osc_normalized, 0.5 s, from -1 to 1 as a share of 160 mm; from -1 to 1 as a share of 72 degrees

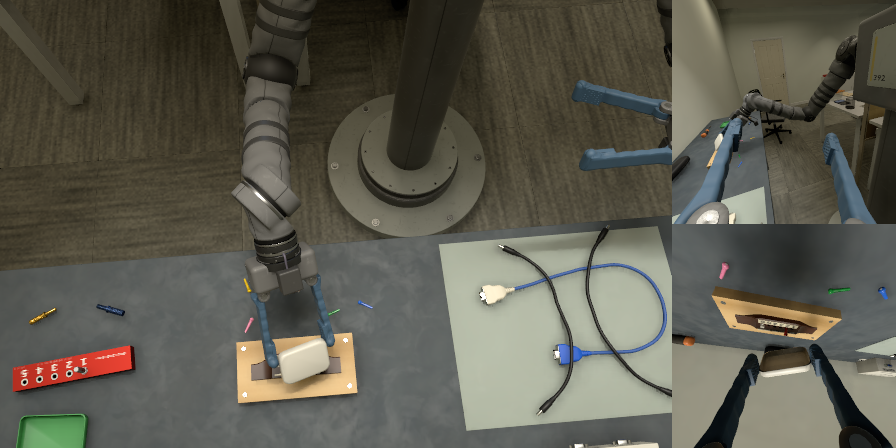R 704 -321 94, 75 12 -65, -32 93 -20, 79. L 442 103 295, -20 -98 -7, -93 21 -29, 124. Camera 815 -258 1001, -33 0 -95, 5 100 -1

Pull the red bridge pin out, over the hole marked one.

[0.148, -0.064, 0.076, -0.432, -0.131, 0.339, -0.11, 0.000, -0.001, 0.000, 0.000, 0.000, 0.000, -1.00]
